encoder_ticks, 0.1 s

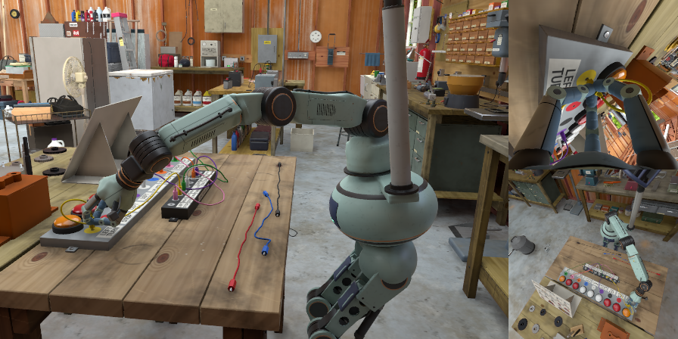R joints -40 69 34 -50 53 75, 677 421 53, 66 -15 -74, 73 -13 67, 1, tips 0 -5 142, 10 2 144, -10 2 144. Torso joints 266. Base. Camera 200 1369 464, 9 -96 -27, -100 -9 1
1588,2832,2438,1480,2645,2903,1,0,-5,142,10,2,144,-10,2,144,266,0,0,2048

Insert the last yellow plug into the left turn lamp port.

1589,2851,2412,1488,2654,2890,23,0,6,135,-25,-9,113,25,-9,113,266,0,0,2048
